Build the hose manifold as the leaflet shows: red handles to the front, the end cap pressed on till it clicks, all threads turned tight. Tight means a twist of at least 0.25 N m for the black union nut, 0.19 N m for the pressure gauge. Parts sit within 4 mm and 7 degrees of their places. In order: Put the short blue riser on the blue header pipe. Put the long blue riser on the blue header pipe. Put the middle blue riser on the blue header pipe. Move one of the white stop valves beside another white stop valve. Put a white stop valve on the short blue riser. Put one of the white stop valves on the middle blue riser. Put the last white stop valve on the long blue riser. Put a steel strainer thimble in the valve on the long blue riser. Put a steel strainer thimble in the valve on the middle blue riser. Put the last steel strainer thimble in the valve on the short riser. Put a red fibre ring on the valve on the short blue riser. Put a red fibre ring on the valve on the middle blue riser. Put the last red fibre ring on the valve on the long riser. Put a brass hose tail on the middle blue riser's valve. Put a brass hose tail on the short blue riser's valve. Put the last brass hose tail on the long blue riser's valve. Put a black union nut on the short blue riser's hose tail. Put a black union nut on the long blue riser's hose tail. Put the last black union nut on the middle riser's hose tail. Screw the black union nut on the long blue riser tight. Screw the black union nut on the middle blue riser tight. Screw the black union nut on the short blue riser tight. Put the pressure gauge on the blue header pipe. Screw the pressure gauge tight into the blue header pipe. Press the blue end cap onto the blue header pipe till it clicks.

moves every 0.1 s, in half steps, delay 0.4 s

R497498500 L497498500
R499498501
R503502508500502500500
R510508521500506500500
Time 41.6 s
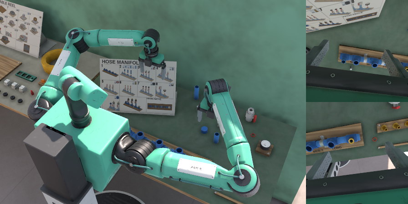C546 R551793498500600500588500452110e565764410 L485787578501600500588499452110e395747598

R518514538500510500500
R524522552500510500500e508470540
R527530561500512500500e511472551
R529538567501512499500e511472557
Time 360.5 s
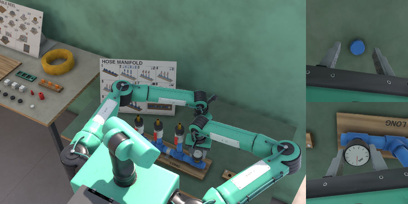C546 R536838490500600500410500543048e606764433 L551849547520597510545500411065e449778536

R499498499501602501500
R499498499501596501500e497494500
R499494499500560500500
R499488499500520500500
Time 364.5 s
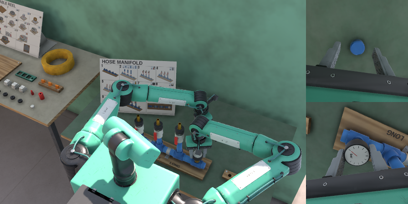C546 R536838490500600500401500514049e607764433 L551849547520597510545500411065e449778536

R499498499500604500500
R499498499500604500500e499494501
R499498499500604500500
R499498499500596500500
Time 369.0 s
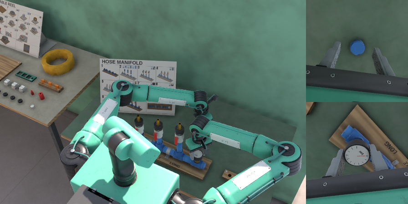C546 R536838490500600500403500476049e607765433 L551849547520597510545500411065e449778536

R499498499500602500500
R500498497500602500500
R500498497500604500500
R500498497500604500500e499494501
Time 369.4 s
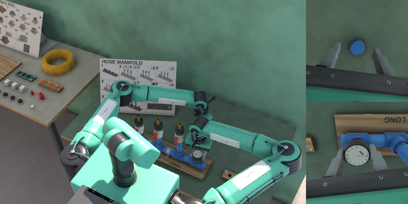C546 R536838490500600500414500551049e607764433 L551849547520597510545500411065e449778536

R500498497500602500500
R500498497500580500500
R500498497500538500500
hold
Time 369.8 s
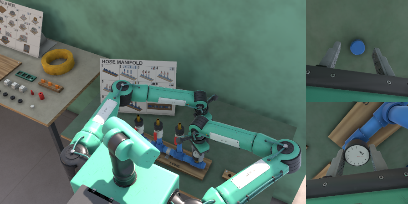C546 R536838490500600500474500597049e606763433 L551849547520597510545500411065e449778536

hold
R500498497500500500514
hold
hold
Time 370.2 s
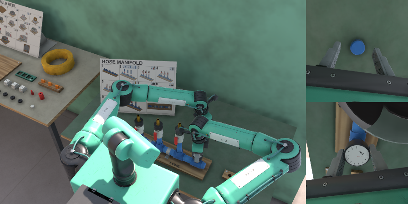C546 R536838490500600500520500598049e606762433 L551849547520597510545500411065e449778536

hold
R499498499500492500500
R499498499500456500500e500500500
R499498499500418500500
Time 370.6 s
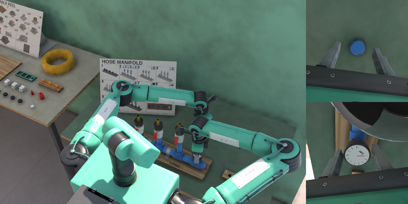C546 R536838489500600500520500598063e606762433 L551849547520597510545500411065e449778536

R497498500500400500500
R497500500500398500500
R499498499500398500500e499502501
R499498499500396500500
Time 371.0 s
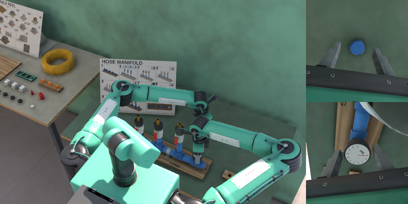C546 R536838489500600500498500600063e606762433 L551849547520597510545500411065e449778536

R499496499501396499500
R499498499501398499500
R497498500500398500500
R496500499500398500500e501506501
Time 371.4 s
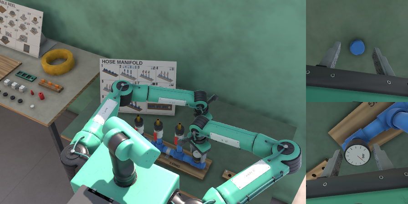C546 R536838489500600499428500570063e606763433 L552849547520597510545500411065e449778536

R497498497500398500500
R499498499500404500500
R499498499500440500500
hold
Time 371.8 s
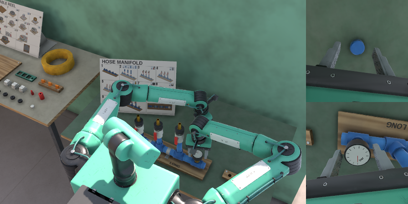C546 R536838490500600500400500500063e607765433 L551849547520597510545500411065e449778536

hold
R499498499500500500482
hold
hold
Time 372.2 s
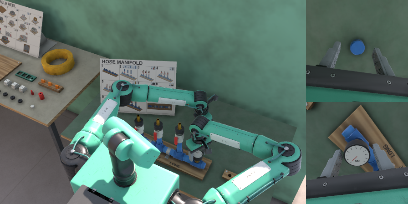C546 R536838489500600500415500447063e607766433 L551849547520597510545500411065e449778536

hold
R497498500500508500494
R497500500500544500500e496492504
R497500500500582500500
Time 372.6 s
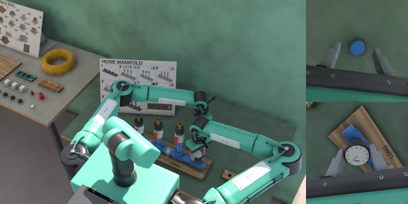C546 R536838489500600500415500447049e607766433 L551849547520597510545500411065e449778536

R497500500500600500500
R499500499500602500500
R499500499500602500500e499496501
R500500500500604500500
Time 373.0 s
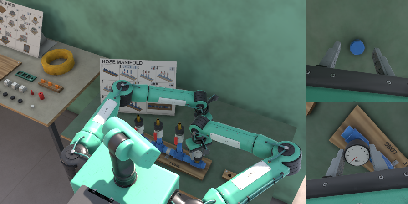C546 R536838489500600500403500476049e607765433 L551849547520597510545500411065e449778536

R500500500500604500500
R500500500500602500500e497494503
R500500500500602500500
R501500499500604500500
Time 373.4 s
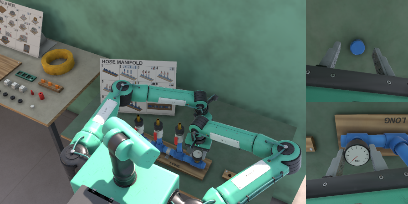C546 R536838489500600500414500551049e607764433 L551849547520597510545500411065e449778536

R501500499500604500500
R501500499500596500500e501496499
R501500499500560500500
hold
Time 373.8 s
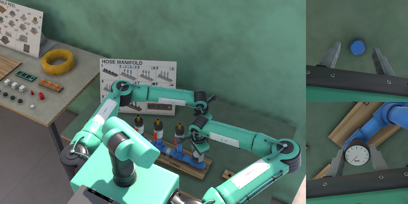C546 R536838490500600500474500597049e606763433 L551849547520597510545500411065e449778536

R501500496500502500500
hold
R501500496500500500513
hold
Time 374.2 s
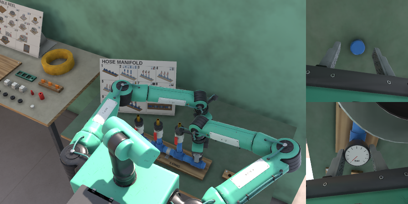C546 R536838490500600500519500598049e606762433 L551849547520597510545500411065e449778536

hold
R499498499
R497498500500492500500
R497498500500456500500
R499498499501418499500
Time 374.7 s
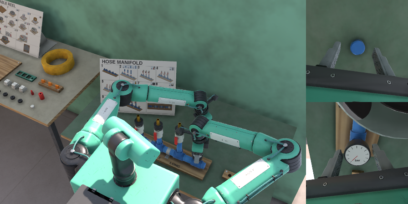C546 R536839489500600500520500598062e606762433 L552849547520597510545500411065e449778536

R499498499501400499500e497502503
R499498499500398500500
R497496500500398500500
R499498499500398500500
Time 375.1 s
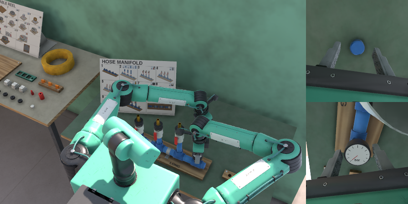C546 R536839489499600500497500600062e607763433 L551849547520597510545500411065e449778536

R499498499501396499500e500506503
R499498499501396499500
R497498500500396500500
R499500499500398500500
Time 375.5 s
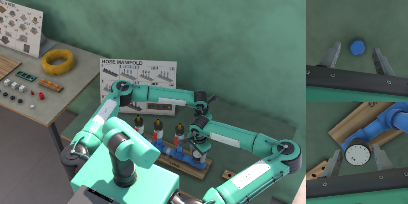C546 R536838489500600500429500570062e607764433 L551849547520597510545500411065e449778536

R499498499500396500500e499502501
R499498499500404500500
R497498500501442499500
R499498499500478500500
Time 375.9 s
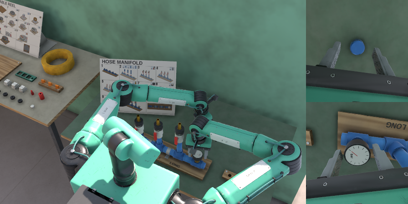C546 R536838490500600500400500500062e607766433 L551849547520597510545500411065e449778536

R499498499500496500500
R499498499500502500483
hold
hold
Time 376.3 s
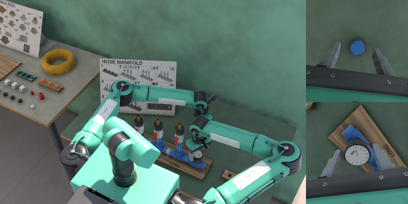C546 R536838489500600500415500447062e607766433 L551849547520597510545500411065e449778536

hold
R497498500500506500500
R497498500500542500494
R497498500500582500500
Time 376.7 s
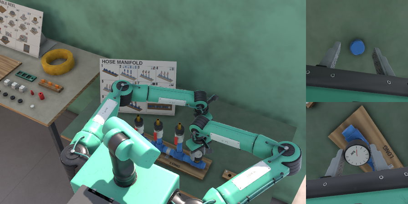C546 R536838489500600500415500447049e607766433 L551849547520597510545500411065e449778536

R499498499500600500500e500496500
R499498499500604500500
R499498499500604500500
R500498500500604500500e499494501
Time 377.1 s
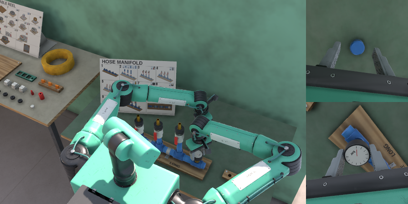C546 R536838489500600500406500466049e607766433 L551849547520597510545500411065e449778536

R500498500500604500500
R500498500500602500500
R500498500500602500500e500496500
R501498499500604500500
